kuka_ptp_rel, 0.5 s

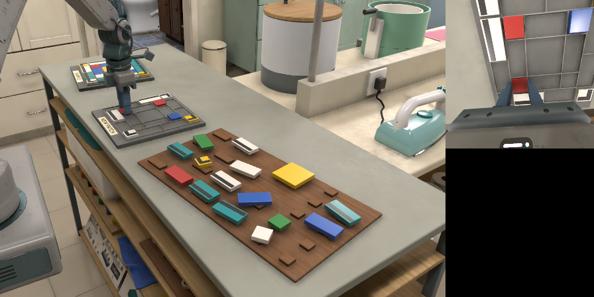R joints -53 46 -10 91 10 43 37, 451 409 30, 1 0 -100, 3 -100 0, 31. Torso joints 533. Base. Camera 158 -732 561, 41 76 -51, 88 -48 0

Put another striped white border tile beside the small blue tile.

PTP_REL {A1 -0.05, A2 -0.26, A3 -0.05, A4 -0.03, A5 -0.06, A6 0.26, A7 0.07}
GRIP(43.4)
